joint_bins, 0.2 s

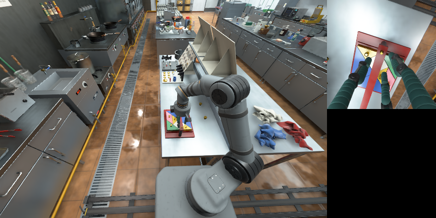R joints 62 -93 31 103 -20 55 -41, 463 30 981, 3 -7 -100, -87 49 -6, 52. Torso joints 804. Base. Camera 19 167 1635, 66 -2 -75, -3 -100 0

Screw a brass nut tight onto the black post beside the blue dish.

125 145 127 119 118 136 111 103 128 128 128 128
